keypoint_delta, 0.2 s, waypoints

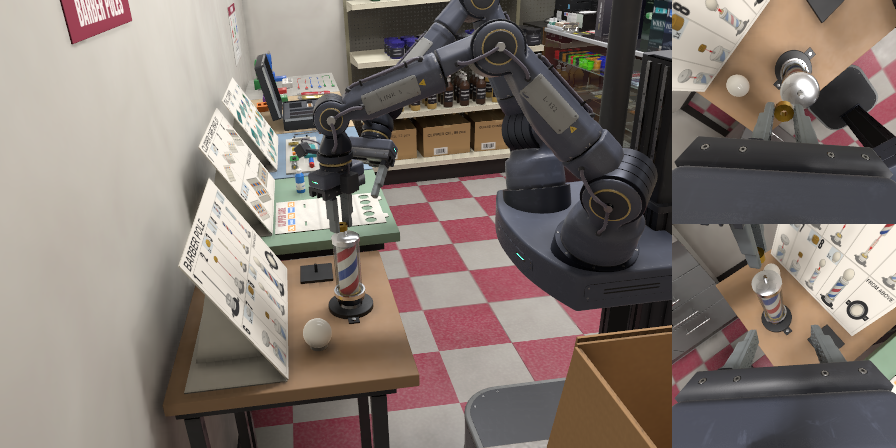R 14 478 1199, -34 72 -61, -87 0 49, 69. L -30 488 1047, 0 100 -1, 71 0 70, 25. Base. Camera 1504, -3 42 91, 100 8 0

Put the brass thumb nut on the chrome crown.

R500500499500500500500500500 L506509526495500498504501507 B500500500
